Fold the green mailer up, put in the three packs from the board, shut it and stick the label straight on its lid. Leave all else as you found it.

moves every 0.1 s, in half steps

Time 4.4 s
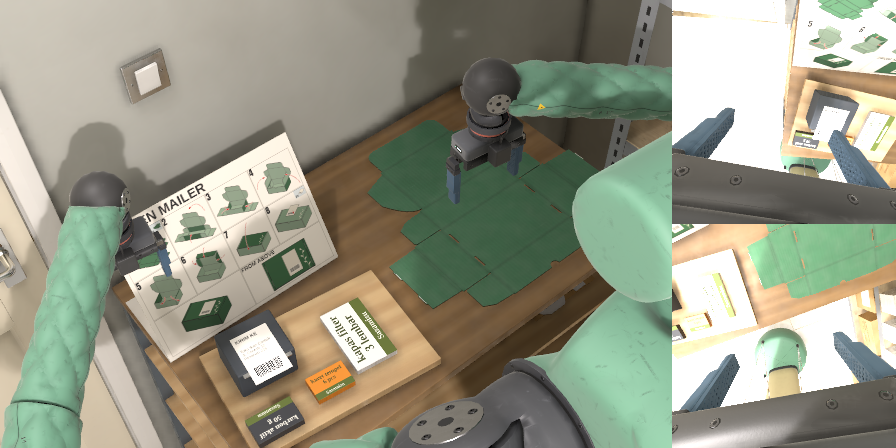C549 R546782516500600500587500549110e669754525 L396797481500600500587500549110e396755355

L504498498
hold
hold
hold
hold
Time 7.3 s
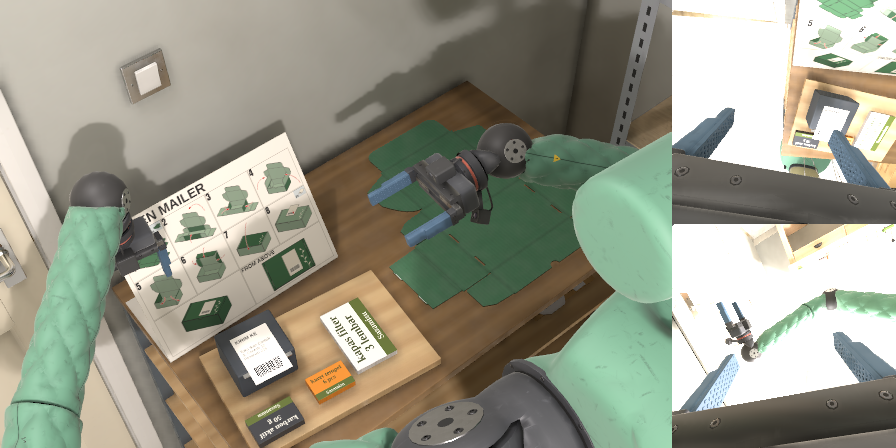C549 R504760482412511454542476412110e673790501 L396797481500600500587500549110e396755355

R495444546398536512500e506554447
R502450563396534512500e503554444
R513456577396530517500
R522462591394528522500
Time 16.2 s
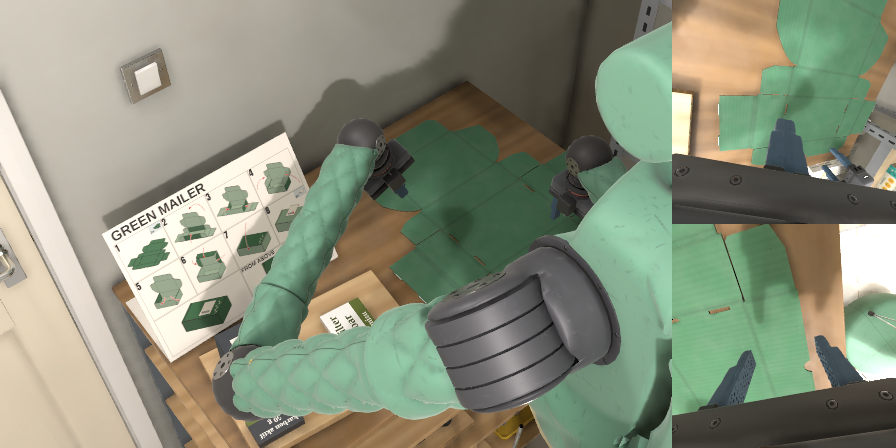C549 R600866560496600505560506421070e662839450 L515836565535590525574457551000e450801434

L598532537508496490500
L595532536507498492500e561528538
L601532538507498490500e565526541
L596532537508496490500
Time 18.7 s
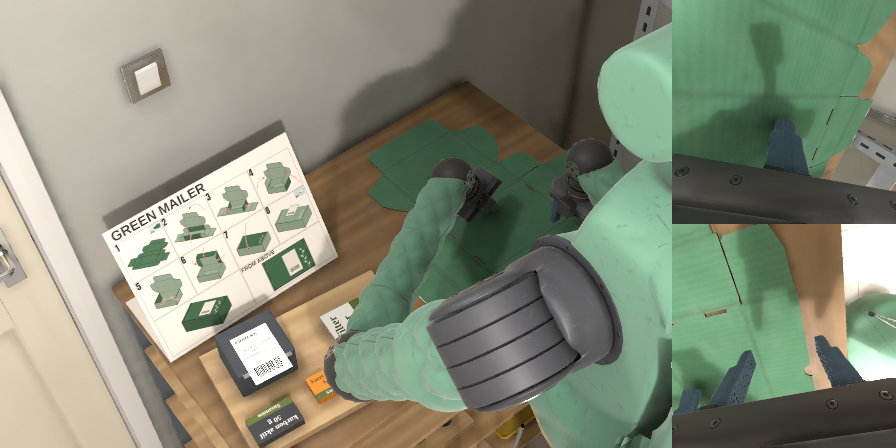C549 R600868561496600505560506421070e662839449 L564875586547581535565441549000e490818450

R501516497 L499518498
R501514497 L498516496
L499516498
hold
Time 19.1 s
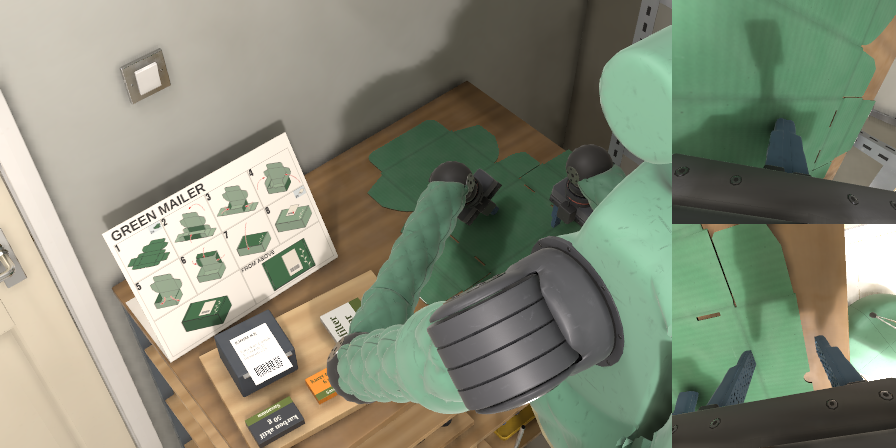C549 R601871560496600505560506421070e663839449 L564876586547580536564441548000e491818450

R498498501
hold
hold
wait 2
R499494498
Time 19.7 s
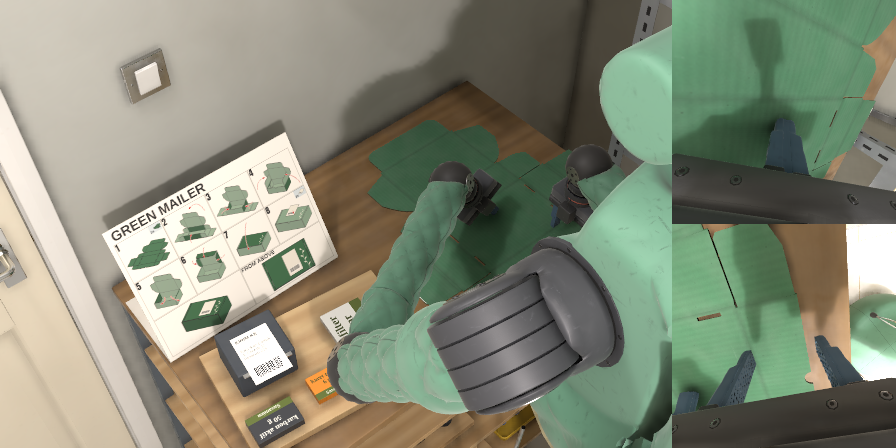C549 R600872560496600505560506421070e662839449 L564876586548580536564441548000e491818450

hold
hold
hold
R500512500 L499522498
R501526502 L499530498
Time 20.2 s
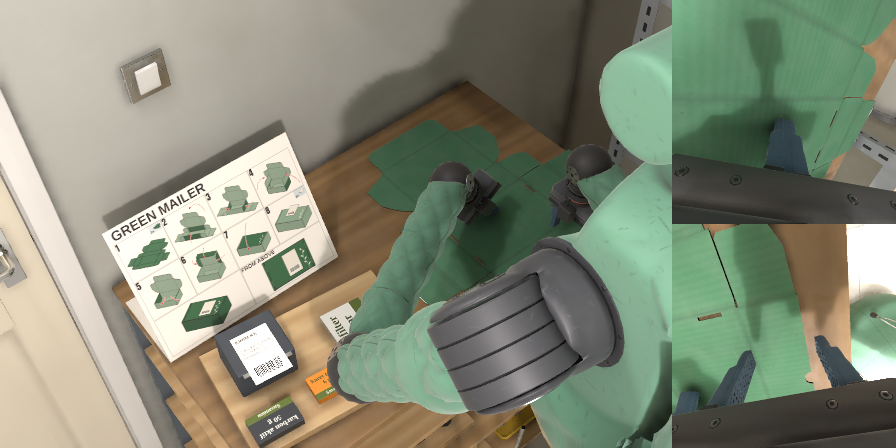C549 R600872561496600505560507421070e662839449 L564876586548580536564440548000e491818450

R498528501
R495520504
R490508511
R486500517
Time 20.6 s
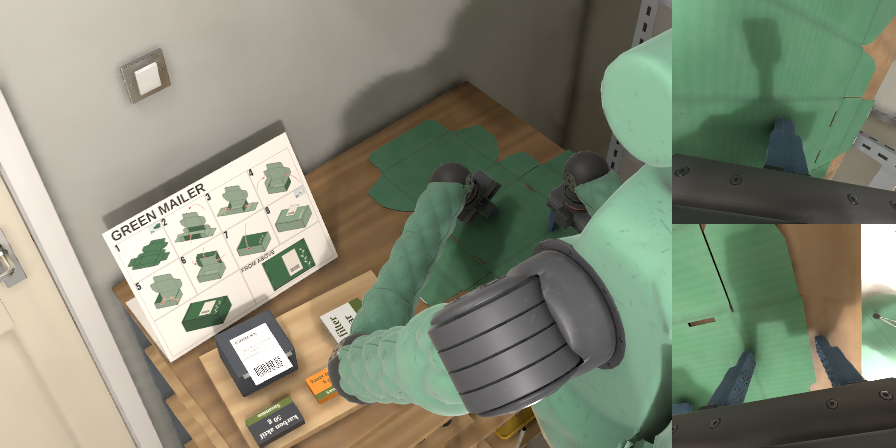C549 R600877562496600505560506421070e661839450 L564876586548580536564440548000e492818450

hold
R494498507 L499530498
R494498507503500501500
hold
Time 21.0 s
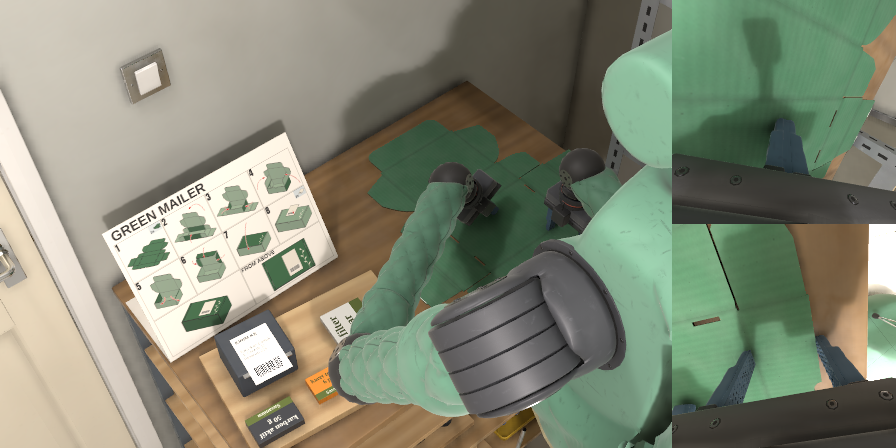C549 R599877563497600503560505420072e660840452 L564876586548580536564440548000e492818450

L500530496
L502530490
R494496507 L505530487
R494492507e503498507 L504530485
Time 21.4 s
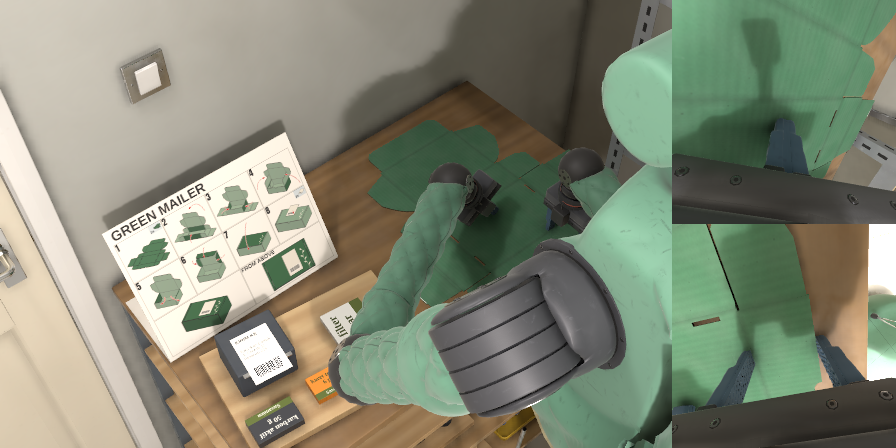C549 R599877563497600503560504420072e660840452 L564876586548580537564440548000e491818449

R493486508
R492476510507500506500
R490468511510500507500
R487464515512500508500
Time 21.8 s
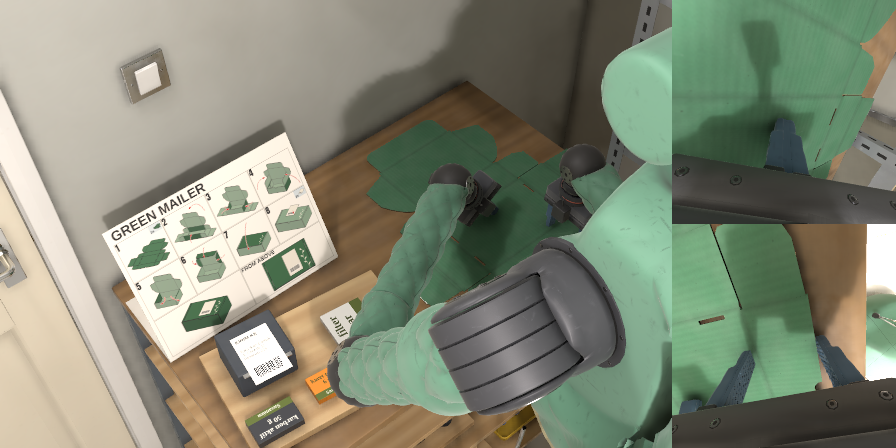C549 R599874564496600505560506420072e661839452 L564876585548579538564439547000e491819448

R500506496497500499500 L500498500500500500510
L500496500500500500505
L500500500
R500494496
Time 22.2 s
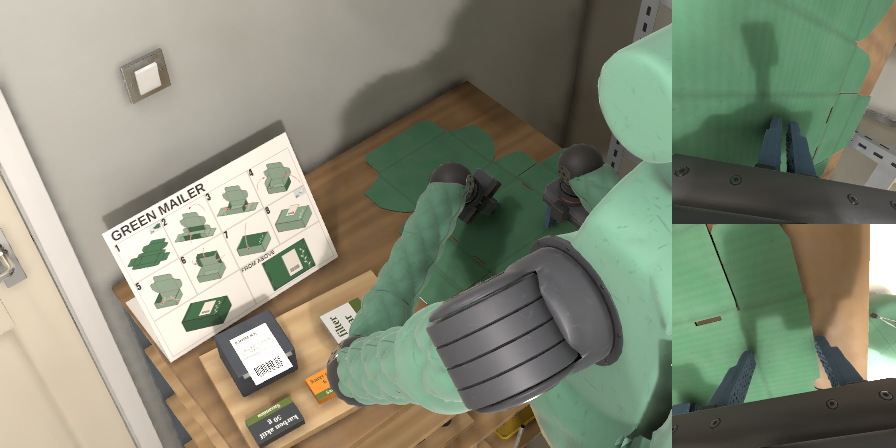C549 R598875564497600503560504420070e660839453 L564875586548579538563439547003e491819448

hold
hold
R501498488503498501500 L500514491
R500502480504496500500 L499524489
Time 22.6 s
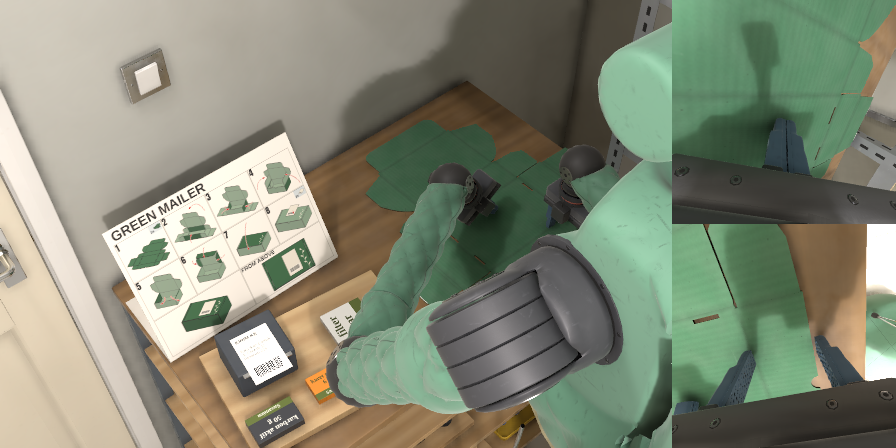C549 R599875563496600504561505421070e661839451 L564876586548579538564439547000e491819448

R500508485
R497512497 L500522491
R492508510
R486502517
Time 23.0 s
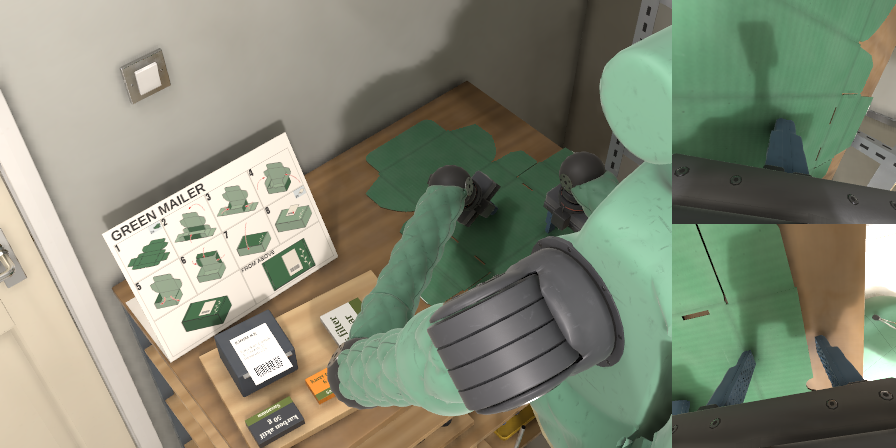C549 R598877562497600505562506422070e661839450 L564876586548579539563438547000e491819448

R488500512
R494500505
R496500502503500503500
hold
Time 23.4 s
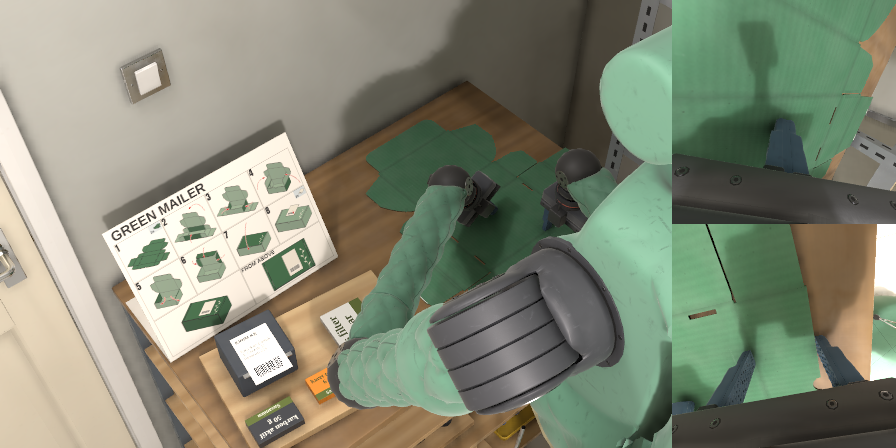C549 R597877563497600504562505422071e660839452 L564876586548579539563438547000e491819448

hold
L502522490
R495500502 L502524490
L502526490
R495498502 L502528490
R495492502 L504530489
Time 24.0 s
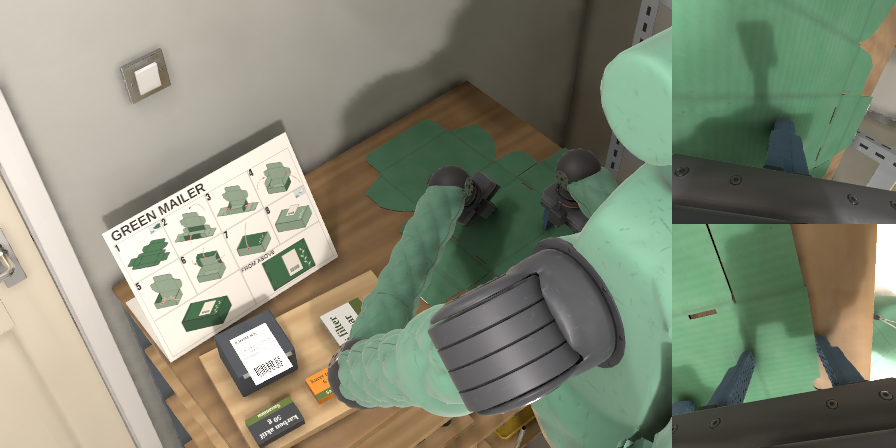C549 R597877563497600504562505422071e660839452 L564876586548578539563438546000e491819448

R493486503
R492478506506500504500 L504532489
R490472507507500506500
R487466510510500508500
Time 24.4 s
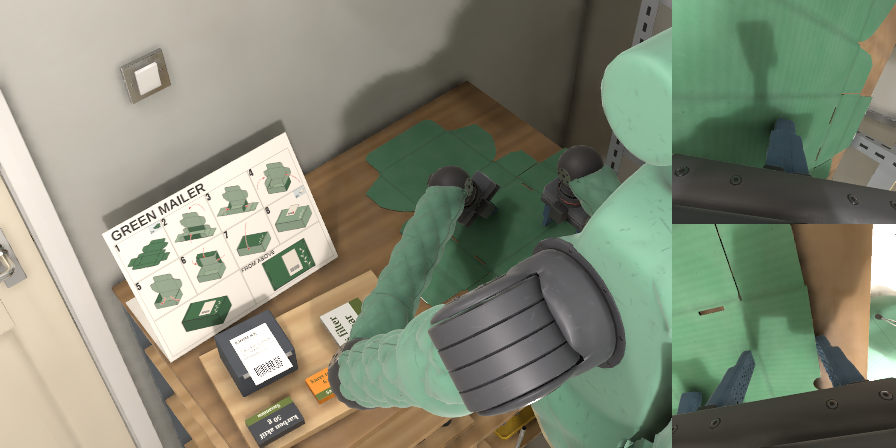C549 R597873563495600506562508422072e660839452 L564876586548578539563438546000e491819448

R485462516511500510500
R481458520513500514500e498500505
R478456523515500518491
R475460527514500520500 L504532489
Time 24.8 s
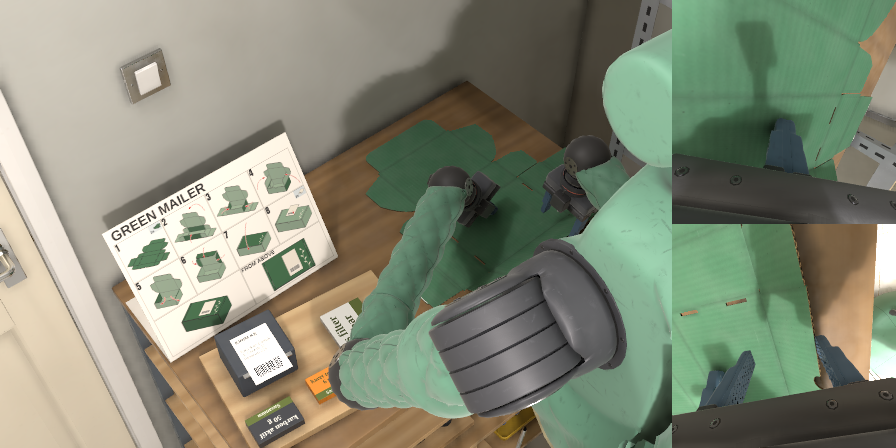C549 R595864566487598513561518423064e660839451 L564876586548578539563438546000e491819448

R474466530511500524484
R477474526505498520500
R478478523498498514492
R479486525494498511500
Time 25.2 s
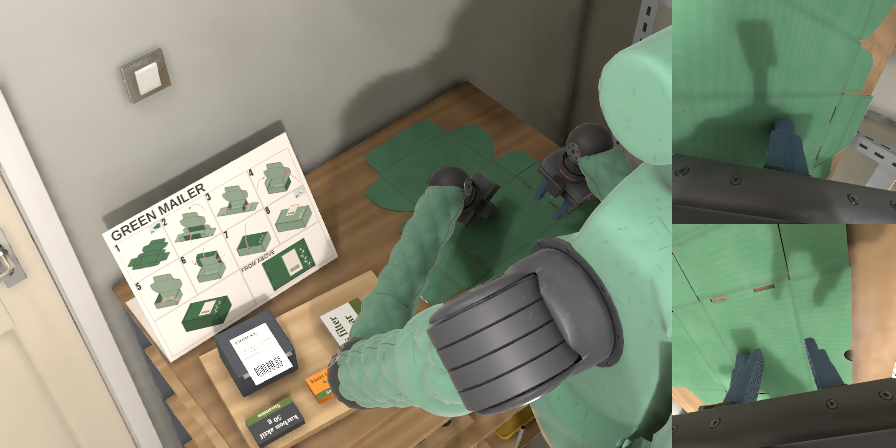C549 R589860572475596514559526423048e657840454 L564876586549578539563438547000e491819448

R478494528493498510492
R478506528493498510500
R477512526493498510493
R481518522493498510500
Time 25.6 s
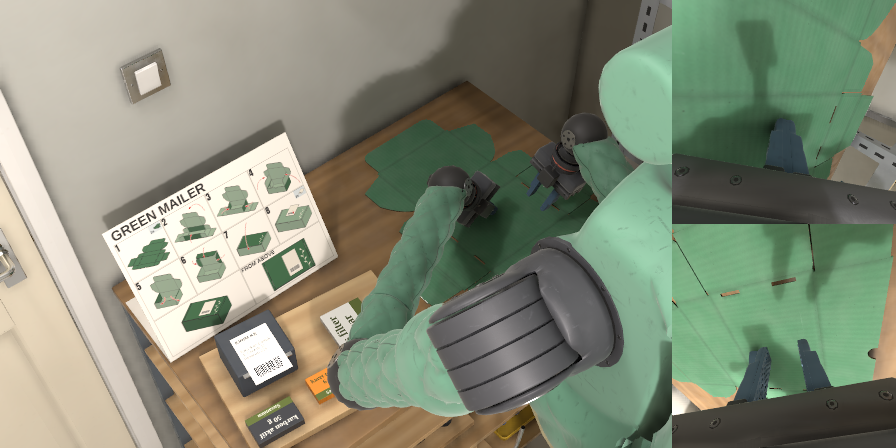C549 R585862578468594508558526423033e651840461 L564876586548578539563438546000e491819448

R484522518493500508497
R485526516493500503500
R486526513495498498500
R488524512496498495500
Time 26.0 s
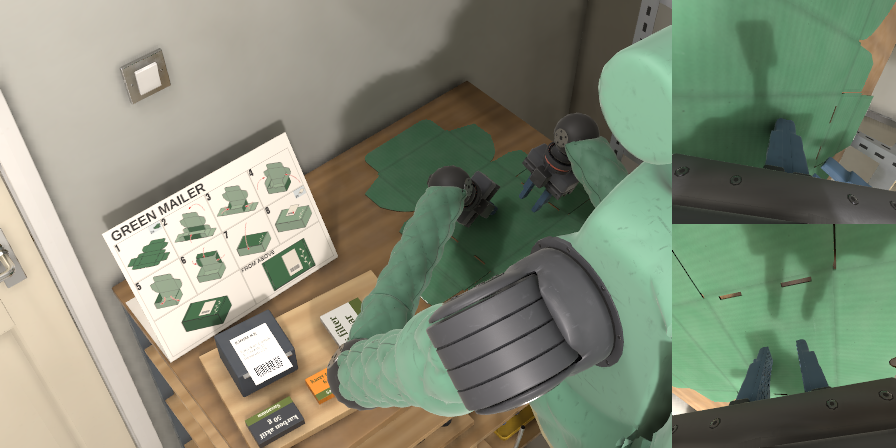C549 R582868582467594504558523422030e648839465 L564876586548578539563438546000e491819447

R492522510496500495500
R495514504497500497500
hold
hold
hold
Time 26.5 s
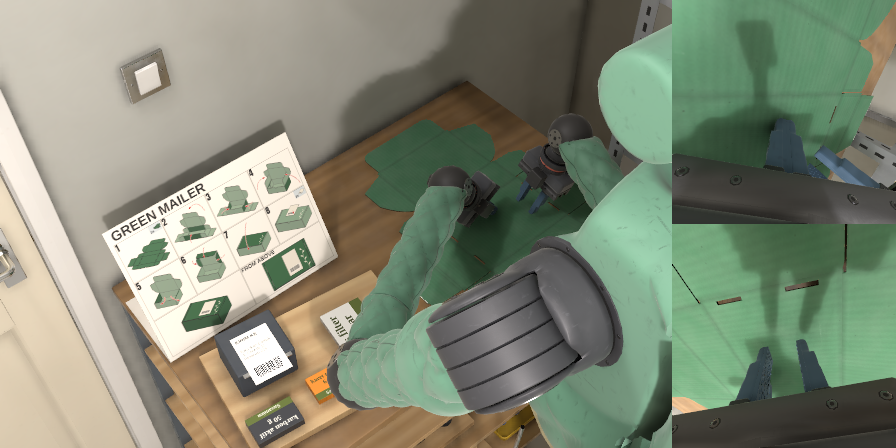C549 R581871583468595502559521422030e647839467 L564876586548578539563438546000e491819447

hold
R522496472502500486540
R544492447505500472500
R555492433504500465500e553500471
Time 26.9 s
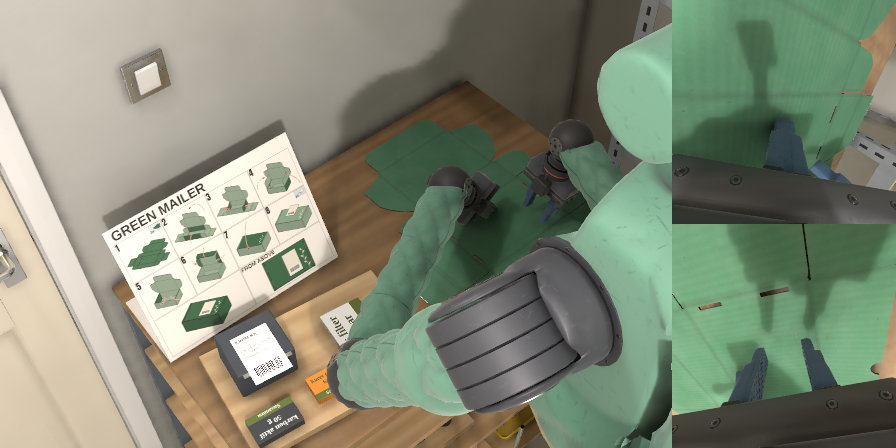C549 R587870576481598503561515422051e651839464 L564876586548578539563438546000e491819447

R553492434503500468500
R557500432503500477500
R555510433502500486500
R534524458
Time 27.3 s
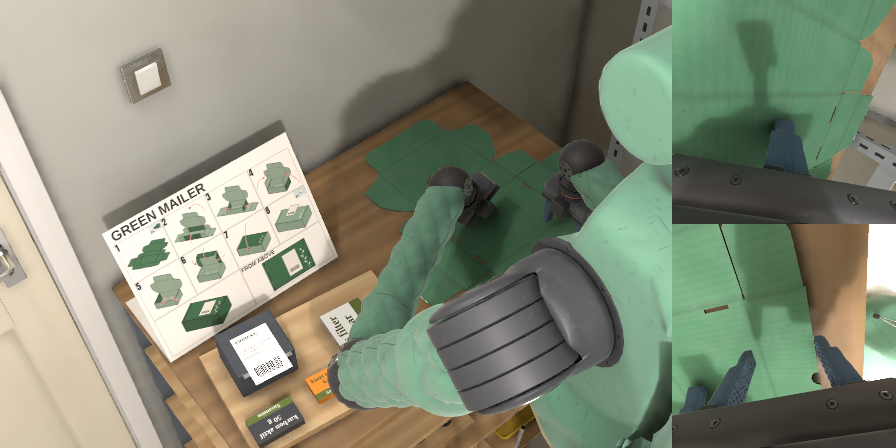C549 R598871562496600505563507422070e662839454 L564876586548578539563438546000e491819448

R510532484499500498500
R498528501
R495518504
R491508509
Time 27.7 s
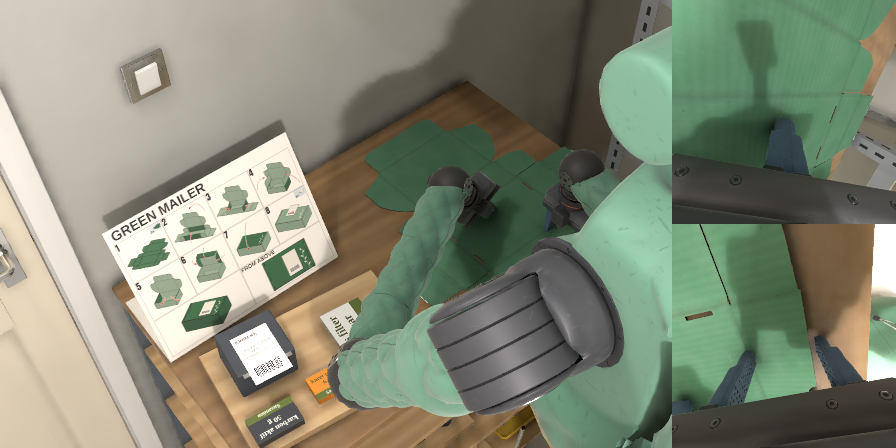C549 R598877563496600504563506422070e663839452 L564876586548578539563438546000e491819448

R486502513
R486500513
hold
R495500504
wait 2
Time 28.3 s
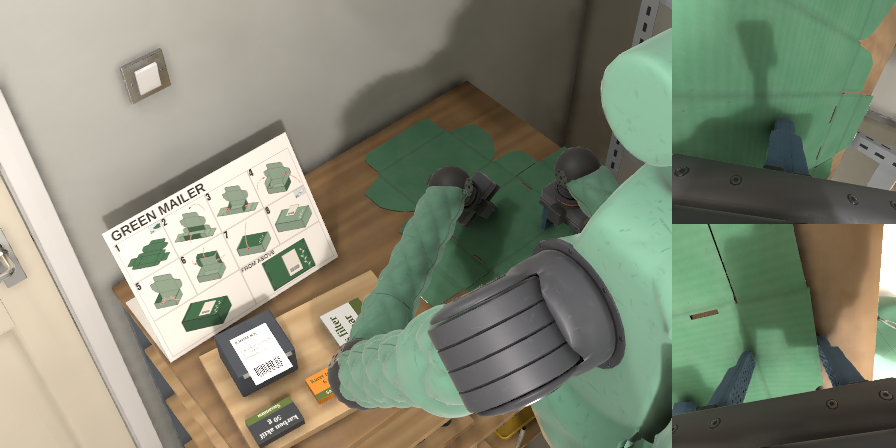C549 R597877564497600504563505422071e661839454 L564876586548578539563438546000e491819448

R494500505
R494498507
R494494507
R493486508
R491478509506500504500e502498510
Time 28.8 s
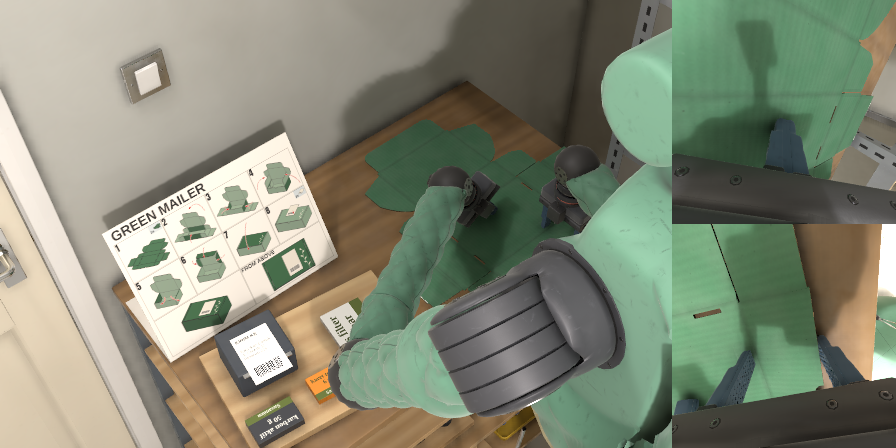C549 R597875564497600504562505422072e661839454 L564876586548578539563438546000e491819448

R491474509507500506500
R488470512510500507500
R485464516511500510500
R484460518513498514500
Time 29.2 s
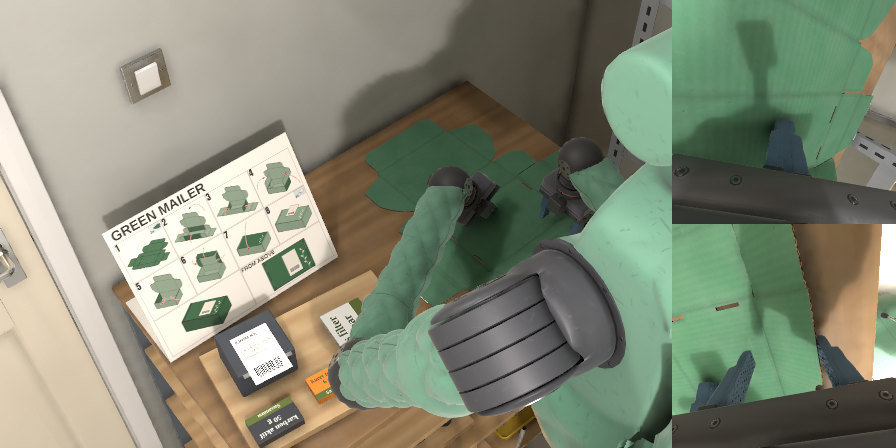C549 R595869566492599509562512422071e661839455 L564876586548578539563438546000e491819448

R482460519514498516492
R481462522511500519500
R480462523509500520485
R479470525503498516500
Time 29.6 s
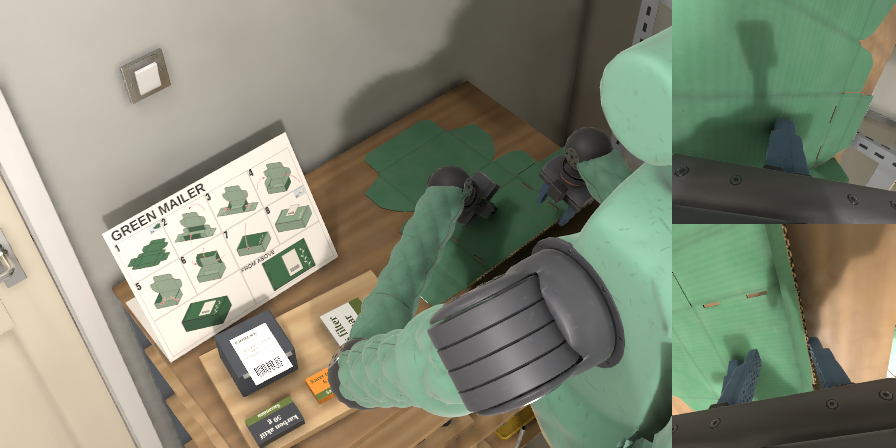C549 R591862571480597515560525424056e660839454 L564876586548578539563438546000e491819448

R478478528497498512491
R475486531494498511500
R474494530493498510492
R476504529493498510500
